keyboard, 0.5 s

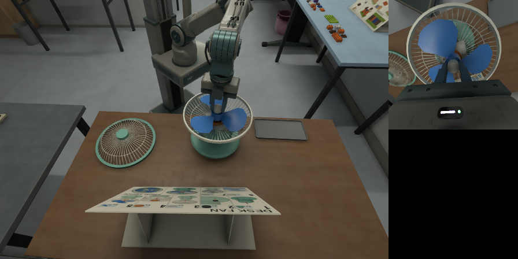R 67 475 459, -1 100 1, 96 1 -29, 28. Base. Camera 1430, -3 79 61, 100 3 0

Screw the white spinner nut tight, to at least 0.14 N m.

> r1 e54 x6
